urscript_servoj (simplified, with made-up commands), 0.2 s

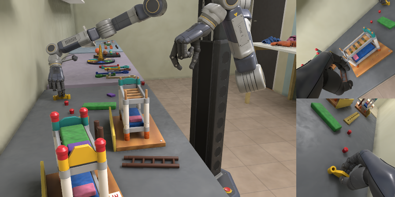R joints 59 68 -93 22 121 -78 -111, 485 -496 31, 0 0 -100, 42 91 0, 6, tips 15 35 125, 24 56 126, 6 55 126, -10 40 66, -21 39 60. L joints 57 33 -37 130 57 -115 -12, 364 218 262, 0 0 -100, -81 59 0, 25, tips 15 -27 124, 23 -67 126, 7 -67 125, -10 -40 66, -21 -39 59. Torso joints 579. Base. Camera 1021 748 426, -64 -70 -32, -73 68 -1
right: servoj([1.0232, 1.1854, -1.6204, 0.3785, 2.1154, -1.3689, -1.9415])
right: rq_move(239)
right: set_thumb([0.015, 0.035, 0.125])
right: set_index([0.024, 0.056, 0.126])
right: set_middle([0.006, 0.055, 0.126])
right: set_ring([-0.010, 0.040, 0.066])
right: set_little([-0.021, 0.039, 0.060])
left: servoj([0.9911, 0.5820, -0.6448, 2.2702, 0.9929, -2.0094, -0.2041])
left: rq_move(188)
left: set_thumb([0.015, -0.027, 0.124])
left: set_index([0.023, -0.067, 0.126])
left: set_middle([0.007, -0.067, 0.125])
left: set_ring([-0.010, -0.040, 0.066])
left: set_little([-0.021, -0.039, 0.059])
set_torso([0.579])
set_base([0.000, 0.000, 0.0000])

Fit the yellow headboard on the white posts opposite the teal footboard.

right: servoj([1.0224, 1.1849, -1.6203, 0.3769, 2.1154, -1.3690, -1.9424])
right: rq_move(254)
right: set_thumb([0.017, 0.051, 0.119])
right: set_index([0.023, 0.052, 0.123])
right: set_middle([0.006, 0.048, 0.122])
right: set_ring([-0.010, 0.040, 0.064])
right: set_little([-0.021, 0.039, 0.058])
left: set_index([0.024, -0.068, 0.126])
left: set_little([-0.021, -0.040, 0.059])
set_base([0.000, 0.000, -0.0004])
